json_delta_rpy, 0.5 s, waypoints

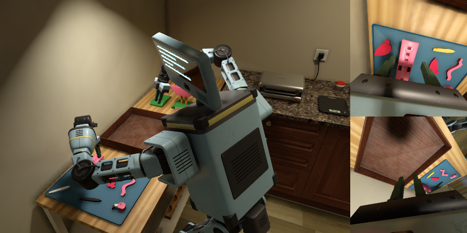R 524 -62 286, 8 33 -94, -97 23 -1, 24. L 555 369 120, 1 -1 -100, -91 -42 0, 68. Base. Camera -483 659 1010, 63 -53 -56, -66 -75 -3

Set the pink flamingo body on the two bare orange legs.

{"right": {"position": {"x": 0.0, "y": -0.2, "z": -0.4}}, "left": {"position": {"x": 7.6, "y": -4.8, "z": -65.2}, "rotation": {"roll": -0.1, "pitch": -0.3, "yaw": 0.3}}, "base": {"forward": -0.2, "left": 0.0, "turn_left": 0.0}}
